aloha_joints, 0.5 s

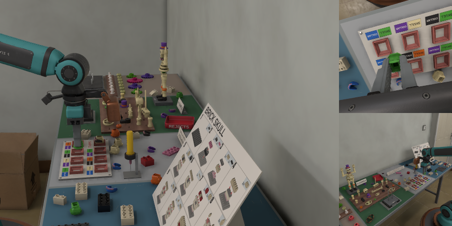R joints 7 -23 129 1 74 -11, 413 -39 93, 0 1 -100, -7 100 1, 16. Base. Camera 590 -1406 641, 7 94 -32, 100 -7 0
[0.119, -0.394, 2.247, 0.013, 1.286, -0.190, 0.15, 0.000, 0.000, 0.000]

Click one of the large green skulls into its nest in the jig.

[0.201, -0.385, 2.296, 0.001, 1.229, -0.282, 0.00, 0.000, 0.000, 0.000]
